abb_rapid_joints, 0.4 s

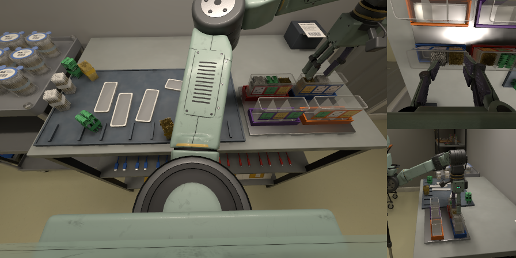R joints 4 112 82 79 70 101 92, 612 -405 114, 0 0 -100, -3 100 0, 54. Torso joints 571. Base. Head -1 60. Camera 223 -2 433, 50 -1 -87, -2 -100 0
MoveAbsJ [3.7,111.8,82.0,79.1,69.9,101.2,92.0], vmax, fine, tool0;
g_MoveTo 53.7;
Set_torso [570.6];
Set_base [0.0,0.0,0.0];
Set_head [-1.1,59.9];

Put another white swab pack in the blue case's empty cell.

MoveAbsJ [-13.8,113.8,77.7,93.7,65.1,99.8,78.1], vmax, fine, tool0;
g_MoveTo 55.3;
